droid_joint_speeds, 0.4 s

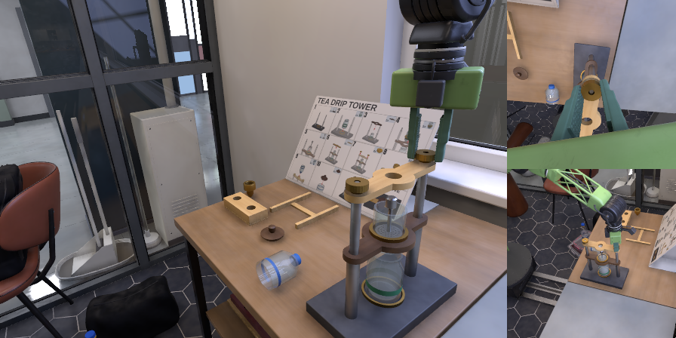R joints 11 61 54 0 65 148, 1103 -203 251, 0 0 -100, 35 -94 0, 27. Torso joints 736. Base. Camera 625 -455 445, 49 79 -37, 83 -55 -8

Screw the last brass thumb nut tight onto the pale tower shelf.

[0.00, 0.00, 0.00, 0.00, 0.00, 0.71, 0.78, 0.000, 0.000, 0.000, 0.000]
